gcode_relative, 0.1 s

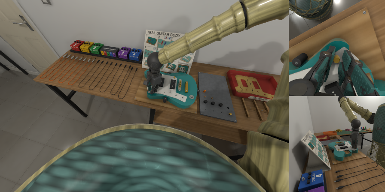R 567 5 81, 0 0 -100, 78 62 0, 19. Base. Head 7 55. Camera 122 8 636, 57 7 -82, 12 -99 0

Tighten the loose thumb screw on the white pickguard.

G91 G1 X0.2 Y-0.6 Z0.1 A-0.1 B0.0 C11.6 S18.8
